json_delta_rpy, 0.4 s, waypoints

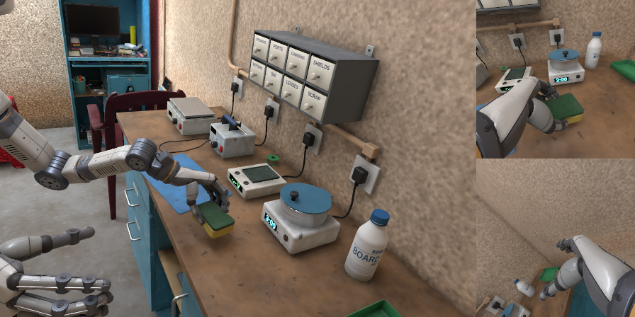R 508 -12 259, 68 72 -11, 73 -67 12, 96, tips 15 -12 123, 21 106 124, 4 106 125, -13 107 122, -28 104 102. L 539 357 76, 54 -20 -82, -57 -81 -18, 50, tips 16 -11 125, 21 -77 125, 4 -76 126, -13 -72 122, -27 -73 110. Camera 739 -248 583, -22 85 -48, 94 31 11

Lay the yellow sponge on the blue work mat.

{"right": {"position": {"x": 0.1, "y": 0.0, "z": -0.2}}, "left": {"position": {"x": -1.9, "y": 2.3, "z": -0.5}, "rotation": {"roll": -0.2, "pitch": 0.6, "yaw": 0.5}, "grip": 0.36, "thumb": {"thumb_x": -0.9, "thumb_y": -5.3, "thumb_z": -0.1}, "index": {"index_x": 0.0, "index_y": 2.0, "index_z": -0.3}, "middle": {"middle_x": 0.2, "middle_y": 2.0, "middle_z": -0.4}, "ring": {"ring_x": 0.2, "ring_y": 2.4, "ring_z": -0.4}, "little": {"little_x": 0.0, "little_y": 0.3, "little_z": 0.0}}}
